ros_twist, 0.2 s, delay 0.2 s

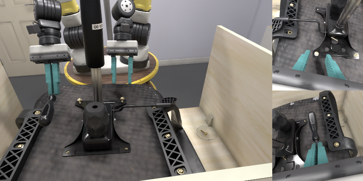R 560 -179 323, 61 1 -79, 2 -100 1, 5. L 480 38 293, 55 -11 -83, -19 -98 0, 46. Camera 1071 21 645, -82 10 -56, 13 99 -2

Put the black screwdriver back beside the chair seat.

right_twist: {linear: {x: 0.053, y: 0.000, z: -0.088}, angular: {x: -0.11, y: 0.06, z: -0.28}}
right_gripper: {position: 0.000}
left_twist: {linear: {x: 0.000, y: 0.000, z: 0.000}, angular: {x: 0.00, y: 0.00, z: 0.00}}
left_gripper: {position: 0.046}
